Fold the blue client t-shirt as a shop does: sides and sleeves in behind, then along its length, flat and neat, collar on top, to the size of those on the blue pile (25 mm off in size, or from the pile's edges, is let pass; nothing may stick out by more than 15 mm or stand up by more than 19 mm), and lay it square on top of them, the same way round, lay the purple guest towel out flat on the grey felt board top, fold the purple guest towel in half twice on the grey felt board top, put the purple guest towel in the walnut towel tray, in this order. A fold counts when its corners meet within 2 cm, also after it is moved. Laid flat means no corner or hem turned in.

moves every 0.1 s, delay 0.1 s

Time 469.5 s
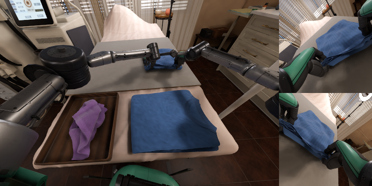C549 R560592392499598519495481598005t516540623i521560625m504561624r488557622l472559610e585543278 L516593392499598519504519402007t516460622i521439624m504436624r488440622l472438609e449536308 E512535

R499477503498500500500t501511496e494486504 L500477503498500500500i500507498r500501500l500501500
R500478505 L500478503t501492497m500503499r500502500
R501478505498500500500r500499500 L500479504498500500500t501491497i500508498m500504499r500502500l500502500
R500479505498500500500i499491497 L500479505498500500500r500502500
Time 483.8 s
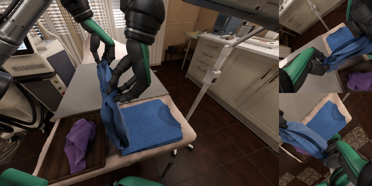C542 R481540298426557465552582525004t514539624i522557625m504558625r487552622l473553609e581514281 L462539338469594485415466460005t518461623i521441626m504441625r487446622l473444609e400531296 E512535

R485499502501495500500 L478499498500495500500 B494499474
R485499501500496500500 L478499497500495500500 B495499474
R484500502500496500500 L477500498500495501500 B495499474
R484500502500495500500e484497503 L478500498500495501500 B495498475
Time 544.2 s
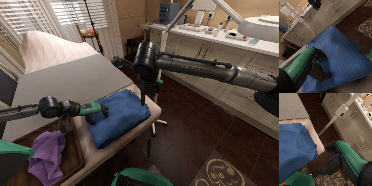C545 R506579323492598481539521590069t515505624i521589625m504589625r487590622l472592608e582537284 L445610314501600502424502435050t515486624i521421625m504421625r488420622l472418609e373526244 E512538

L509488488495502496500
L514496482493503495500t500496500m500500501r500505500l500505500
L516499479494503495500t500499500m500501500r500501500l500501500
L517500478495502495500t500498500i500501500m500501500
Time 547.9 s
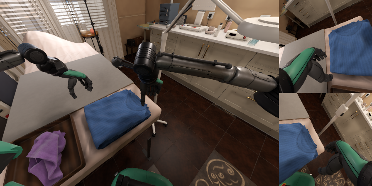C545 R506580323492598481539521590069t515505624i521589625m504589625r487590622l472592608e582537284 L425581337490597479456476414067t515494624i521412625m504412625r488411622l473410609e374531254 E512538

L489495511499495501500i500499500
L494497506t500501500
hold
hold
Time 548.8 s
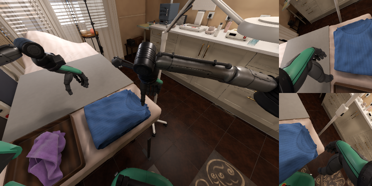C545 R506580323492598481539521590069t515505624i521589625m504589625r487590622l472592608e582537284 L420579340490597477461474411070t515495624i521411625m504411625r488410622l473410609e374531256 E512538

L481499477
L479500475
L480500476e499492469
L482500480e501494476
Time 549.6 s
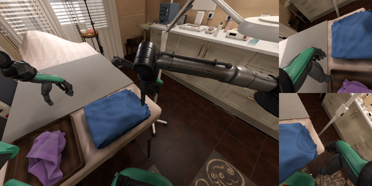C545 R506579323492598481539521590069t515505624i521589625m504589625r487590622l472592608e582537284 L406579324490597477461475411070t515495624i521411625m504411625r488410622l473410609e374523235 E512538

hold
hold
E508502
E530507
E564513
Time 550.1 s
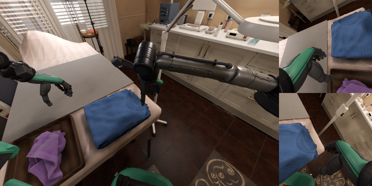C545 R506579323492598481539521590069t515505624i521589625m504589625r487590622l472592608e582537284 L406579324489597477461474412070t515495624i521411625m504411625r488410622l473410609e374523235 E512538

E598520
E624525
E634527
E628525
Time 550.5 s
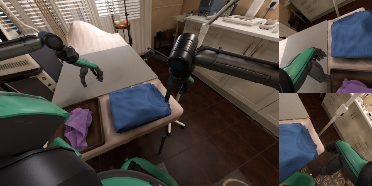C548 R536578317486598485566521572069t515505624i521589625m504589625r487590622l472592608e595536255 L442578350482597481434474429070t515495624i521411625m504411625r488410622l473410609e382522277 E531542

E606521
E571514
hold
hold
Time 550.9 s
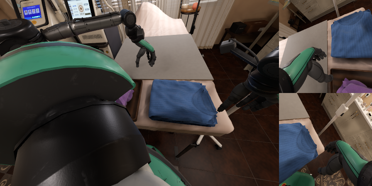C551 R572578292481598493592521533069t515505624i521589625m504589625r487590622l472591608e596535210 L504577365476597492409474467070t515495624i521411625m504411625r488410622l473410609e417521327 E559547

hold
hold
hold
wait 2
E489499
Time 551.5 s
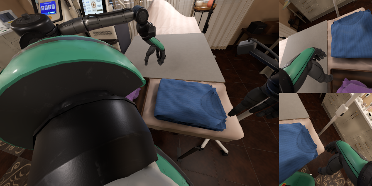C551 R575577288480598494594521528069t515505624i521589625m504589625r487590622l472592608e594535205 L511577365475597493407474472070t515495624i521411625m504411625r488410622l473410609e422521332 E562548

E465496
E431492
E397488
E374485
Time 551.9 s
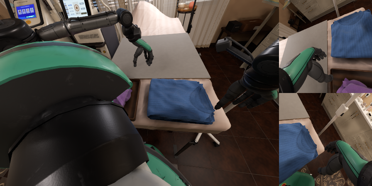C551 R565577299482598491588521543069t515505624i521589625m504589625r487590622l472592608e598535221 L489577364477597489413474458070t515495624i521411625m504411625r488410622l473410609e407521318 E553547

E364484
E371485
E392488
E426492
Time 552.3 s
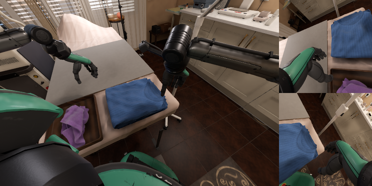C550 R521578322489598482553521583069t515505624i521589625m504589625r487590622l472592608e589536272 L422578339486597479448474419070t515495624i521411625m504411625r488410622l473410609e376521256 E521543

hold
hold
hold
hold
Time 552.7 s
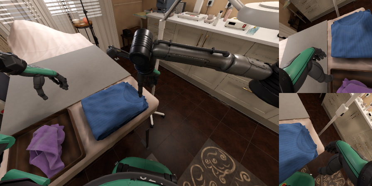C549 R503578324493598481536521591069t515505624i521589625m504589625r487590622l472592608e580536288 L403578321490597476464474410070t515495624i521411625m504411625r488410622l473410609e374522231 E510542

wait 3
B497498501
B488493505
L500499499 B475487509
B463480513
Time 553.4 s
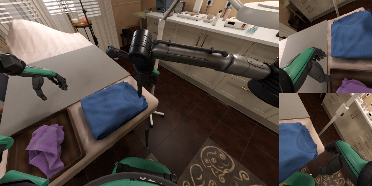C550 R503578324493598480536521591069t515505624i521589625m504589625r487590622l472592608e580536287 L403578321491597476464474410070t515495624i521411625m504411625r488410622l473410609e374522230 E510542

B454475516
B449471519
B447471520
B448471520
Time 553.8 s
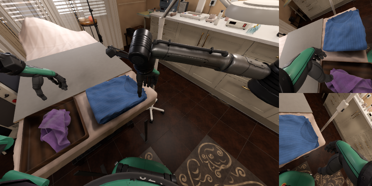C549 R503578324493598481536521591069t515505624i521589625m504589625r487590622l472592608e580536288 L403578321490597476464474410070t515495624i521411625m504411625r488410622l473410609e374522231 E510542

B452474518
B459477515
B469483511
B481490507
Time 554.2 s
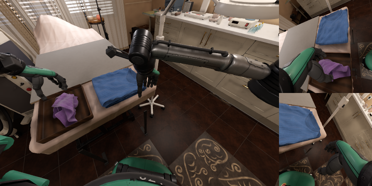C549 R503578325493598481536520591069t515505624i521589625m504589625r487590622l472592608e580536289 L403578321490597477464475410070t515495624i521411625m504411625r488410622l473410609e373522232 E510542

hold
B496503501
B493508502
B487513504
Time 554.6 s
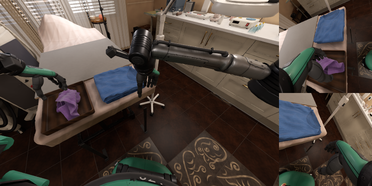C549 R503578324493598481536521591070t515505624i521589625m504589625r487590622l472592608e579536288 L403578321490597476464474410070t515495624i521411625m504411625r488410622l473410609e373522231 E510542

B482517505
B477522506
B473526507
B471529508
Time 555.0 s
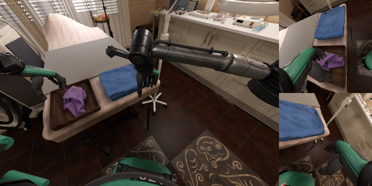C549 R503578324493598481536521591070t515505624i521589625m504589625r487590622l472592608e579536288 L403578321490597476464474410070t515495624i521411625m504411625r488410622l473410609e373522231 E510542

B468532509
B466534510
B464535510
B464536510
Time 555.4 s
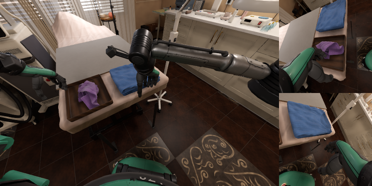C549 R503578324493598481536521591070t515505624i521589625m504589625r487590622l472592608e580536288 L403578321490597476464474410070t515495624i521411625m504411625r488410622l473410609e373522231 E510542

B464536510
B465535510
B466533510
B469532509
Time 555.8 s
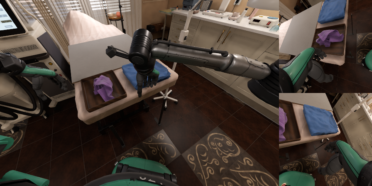C549 R503578324493598481536521591070t515505624i521589625m504589625r487590622l472592608e580536288 L403578321491597476464474410070t515495624i521411625m504411625r488410622l473410609e374522231 E510542

B472529508
B475525507
B478521506
B483517505
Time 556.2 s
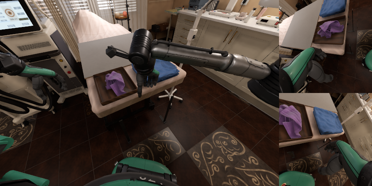C549 R503578324493598481536520591070t515505624i521589625m504589625r487590622l472592608e580536288 L403578321491597476464475410070t515495624i521411625m504411625r488410622l473410609e374522231 E510542

B488512503
B493507502
hold
B500505501
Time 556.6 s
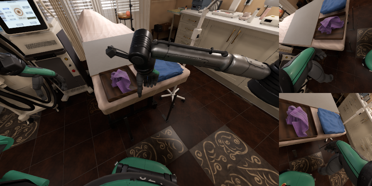C549 R503578324493598481536520591070t515505624i521589625m504589625r487590622l472592608e580536288 L403578321491597476464475410070t515495624i521411625m504411625r488410622l473410609e374522231 E510542

B500512502
B499521503
R495499499500500500500 B498528503
B498535504
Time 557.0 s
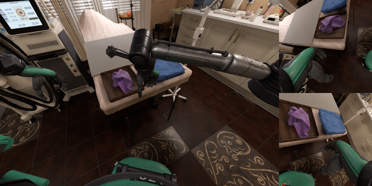C549 R503578324492598481536521591070t515505624i521589625m504589625r487590622l472592608e578536288 L402577321490597476464474410070t515495624i521411625m504411625r488410622l473410609e372522231 E510542

B498541505
B498545506
B497549506
B497552506
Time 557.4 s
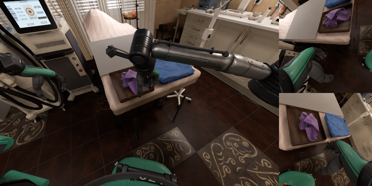C549 R503578324492598481536521591070t515505624i521589625m504589625r487590622l472592608e580536288 L403578321490597476464474410070t515495624i521411625m504411625r488410622l473410609e373522231 E510542

B497554507
R499500500 B497555507
Re500496500 B497555507
B497554506
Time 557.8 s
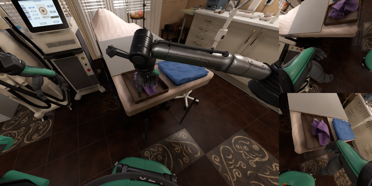C549 R503578324492598481536521591070t515505624i521589625m504589625r487590622l472592608e580536288 L403578321490597476464474410070t515495624i521411625m504411625r488410622l473410609e374522231 E510542

B497552507
B497548506
B498543506
B498538505
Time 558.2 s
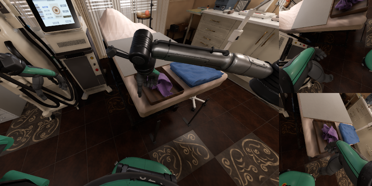C549 R503578324492598481536521591070t515505624i521589625m504589625r487590622l472592608e581535288 L403578321491597476464474410070t515495624i521411625m504411625r488410622l473410609e374522231 E510542

B499533504
B499526503
B499518502
B499510501
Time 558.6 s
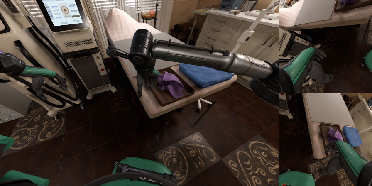C549 R503578324493598481536521591070t515505624i521589625m504589625r487590622l472592608e581535288 L403578321491597476464475410070t515495624i521411625m504411625r488410622l473410609e374522231 E510542

hold
hold
hold
hold
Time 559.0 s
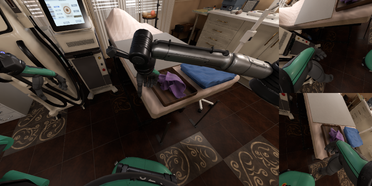C549 R503578324492598481536521591070t515505624i521589625m504589625r487590622l472592608e580535288 L403578321490597476464474410070t515495624i521411625m504411625r488410622l473410609e374522231 E510542

hold
hold
hold
hold
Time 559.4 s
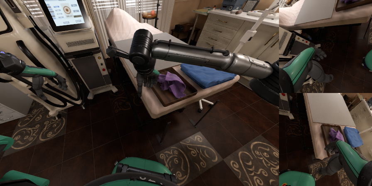C549 R503578324492598481536521591070t515505624i521589625m504589625r487590622l472592608e580535288 L403578321490597476464474410070t515495624i521411625m504411625r488410622l473410609e374522231 E510542

R505499500501499500500r500499500 L506499502501500500500
R510498501502498500500r500498500l500499500 L512498504502499499500t500498500i500501500r500501500l499500500
R518497501503498499500t500505500i500498500m500499500 L521497507503499499500t500499500m500501500
R524497501504497499500t500502500m500498500r500498500l500498500 L528496509504499499500t500498500i500502500m500502500r500502500l500501500
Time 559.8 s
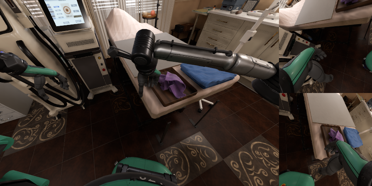C549 R505578325493598482534520592070t515505624i521589625m504589625r487589622l472591609e582535287 L405578322491597477465476410069t515495624i521411625m504411625r488410622l473410609e374522232 E510542

R529496502505496499500t500503500i500498500m500499500 L535496511506499498500t500495500i500503500r500502500
R532496503505495499500t500507500i500495500m500497500r500498500l500498501 L538496512506498498500t500498500m500502500r500502500
R533495503505495498500t500501500i500499500m500499500 L540495513507498498500t500497500i500502500r500502500l499498499
R534495502505496498500t500505500i500497500m500497500r500498500l500498500 L540495513507498498500t500499500i500502500m500503500r500503500
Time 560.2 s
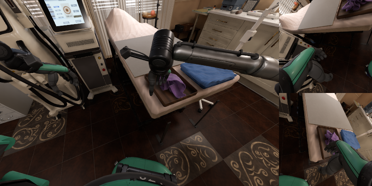C549 R516576326495599488530513595062t515509625i521586625m504587625r487587622l472589609e593535282 L419576327494599484466483407063t515492624i521414625m504413625r488412622l473415610e373524238 E510542

R534495502506496499500t500498500i500499500r500498500l500500499e529496477 L540495513507498498500t500496500i500502500m500501500r500502500l499498499
R534496502506495499500t500499500i500498500m500497500r500498500l500499500e528496475 L540496513506498498500t500492500i500505500m500502500r500502500l499499499
R533496503506495499500t500499500r500498500l500499500 L540495514506498498500t500499500i500501500m500501500l499498499
R533495503505495499500t500501500i500498500m500498500r500498500l500497500 L540495514507498498500t500496500i500503500m500503500r500502500l499499498
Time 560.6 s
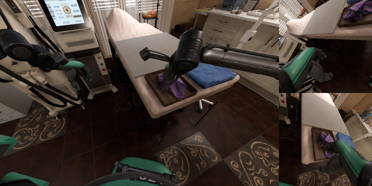C549 R530574327498600496523504597059t515511625i521584625m504584625r488585622l472588609e605534272 L435574333497600493468493405057t515488624i521417625m504415625r488415622l473417611e373528249 E510542

R534495503505495498500t500504500i500498500m500499500r500498500 L540496513507498498500t500502500i500501500r500502500l499498498
R534495502506495498500t500501500i500498500m500498500r500498500l500498500 L540496513507498498500t500501500m500502500r500503500l500495498
R533496502506495499500t500502500r500498500 L540496513506498497500m500502500l500500499
R533496502505496499500t500507500i500496500m500497500r500498500l500498500 L540495513506498497500t500499500i500501500m500503500r500502500l500503500
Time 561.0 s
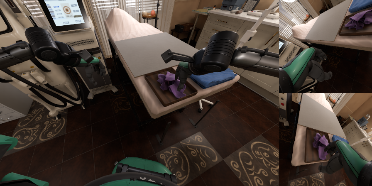C549 R544573329500600504516496599054t515513625i521582625m504583625r488583622l472584609e616534260 L452572339500600503471503404053t515487624i521419625m504417625r488418622l472415609e377535263 E510542

R530496502505496499500t500501500i500499500m500499500 L536496512506498498500t500496500i500502500m500501500e518512533
R526496502505496499500t500506499i500496499m500497499r500498500 L531497510506499499500t500499500m500502500r500501500l500502500
R520497501503497499500t500498500i501500500m500499500r500499500 L523497508505499499500t500497500i500502500m500501500
R514499501502498499500i500501500 L516498505t500501500i500501500
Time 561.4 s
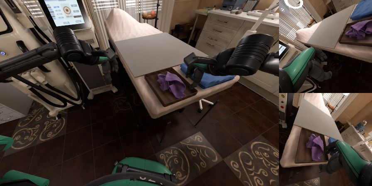C549 R557571330501599512510488599048t515516624i521579625m504580625r488581622l472582609e622535247 L468571344503599511474511404050t515485624i521420625m504420625r488419622l472418609e384541277 E510542

R507499501 L508499503
Li500499500
hold
hold
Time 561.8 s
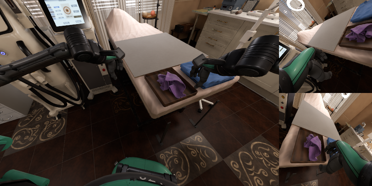C549 R561571330501599514508486599050t515515625i521579625m504580625r488580622l472582609e624535243 L472571346503599513475513404049t515485624i521421625m504420625r488420622l473418609e387542281 E510542

hold
hold
B502504494
B505512484
B510521471
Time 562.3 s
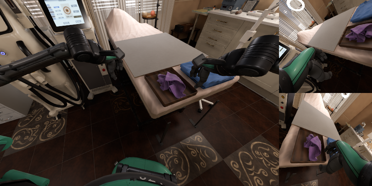C549 R561571330501599514508486599050t515515625i521579625m504580625r488580622l472582609e623535244 L472571346503599513475513404050t515486624i521420625m504420625r488420622l473418609e387542282 E510542

B514529460
B518536450
B521542441
B524547433
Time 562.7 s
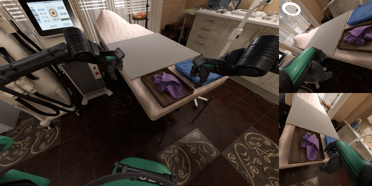C549 R561571330501599514508486599050t515515625i521579625m504580625r488580622l472582609e624535244 L472571346503599513475514404050t515486624i521420625m504420625r488420622l473418609e387542282 E510542

B527551426
L500500501 B529554422
B530556419
B530557419
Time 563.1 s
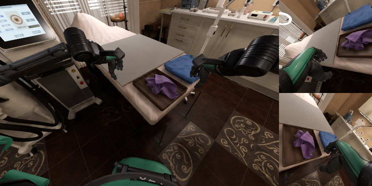C549 R561571330501599514508486599050t515515625i521579625m504580625r488580622l472582609e624535244 L472571346503599513474514404050t515486624i521420625m504420625r488420622l473418609e387543282 E510542

B530556419
B529553423
B527550427
B524546434
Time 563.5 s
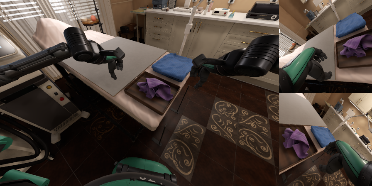C549 R561571330501599514508486599050t515515625i521579625m504580625r488580622l472582609e624535244 L472571346504599513475513404050t515486624i521420625m504420625r488420622l473418609e388542282 E510542

B520541442
L501499499501500500500 B516534452
B513527462
B509519473
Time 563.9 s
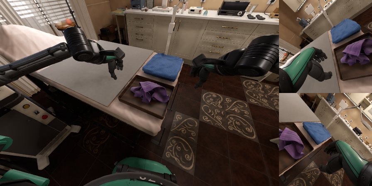C549 R561571330501599514508486599050t515515625i521579625m504580625r488580622l472582609e624535243 L472571346504599513475514404050t515486624i521420625m504420625r488420622l473418609e388542281 E510542

B505510486
hold
hold
hold
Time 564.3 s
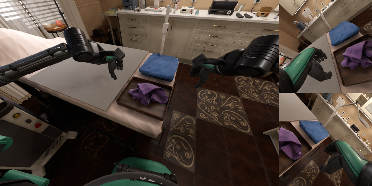C549 R561571330501599514508486599050t515515625i521580625m504580625r488580622l472582609e624535243 L472571346504599513475514404050t515486624i521420625m504420625r488420622l473418609e387542281 E510542

hold
hold
L505503498502499500500t500499500r500501500
L512506494504497500500i500502500m500502500r500502500l500501500
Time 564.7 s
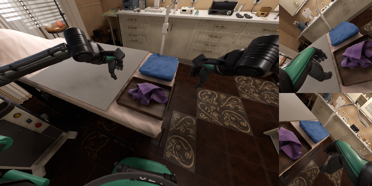C549 R561571330501599514508486599050t515515625i521579625m504580625r488580622l472582609e624535244 L472571346503599514474514404050t515486624i521420625m504420625r488420622l473418609e387542281 E510542

L521510490506496500500t500496500m500501500
L528513487509495500500t500498500m500502500r500502500l500503500
L534517485511493500500t500498500i500501500m500501500r500502500
L537518484513491500500t500494500i500504500m500502500r500503500l500503500
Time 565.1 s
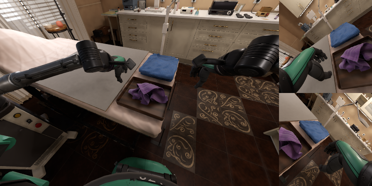C549 R561571330501599514508486599050t515515625i521579625m504580625r488580622l472582609e624535244 L480575343502597522480522405046t515483624i521422625m504422625r488422622l473420609e391547286 E510542

L539520484514491500500t500501500i500500501m500500501r500503500
L539520484515491499500t500496500i500502500m500502500r500504500l500503500e548528524
L537519485515491499500t500499500i500503500m500502500r500502500e550525520
L534518487515490500500i500503500r500503500l500503500e551523515
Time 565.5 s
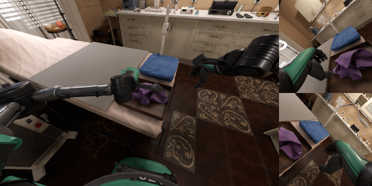C549 R561571330501599514508486599050t515515625i521579625m504580625r488580622l472582609e624535244 L495583337499591540492540409043t515481624i521424626m504423626r488425622l473423609e408559296 E510542

L530518489515490500500t500494499i500505499m500502499e549522510
L526517490515491500500t500496500i500504500m500505500r500503500l500503500e544523503
L521516492515491499500e536536489
L515516494515491499500t500499500i500503500m500504500r500503500l500503500e528545475
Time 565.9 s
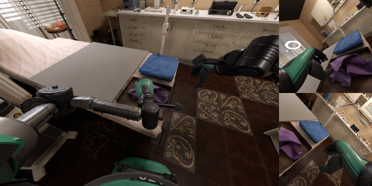C549 R561571330501599514508486599050t515515625i521579625m504580625r488580622l472582609e624535244 L508590332493581559504559419033t515476624i521429625m504427625r488429622l472426609e429568301 E510542

L508521497512492500500t500498500i500502500m500501500e518540473
L504525502509494500500t500494499i500504499m500501500l500502500e510529477
L500526511505497500500t499500500i500501500e501522479
L497525518t500496499i500503499m500502499e495518480
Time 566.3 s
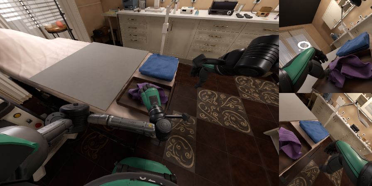C549 R561571330501599514508486599050t515515625i521579625m504580625r488580622l472582609e624535244 L512598332486570570513572432027t516473624i521432625m504430625r488431622l472429609e438584291 E510542

L495518519t500502501i500499501m500502500e493513483
L495510516t500498500i500501500m500501500e494509487
L496503509t500494499i500503500m500501500e496505493
Lt500502500i500499500
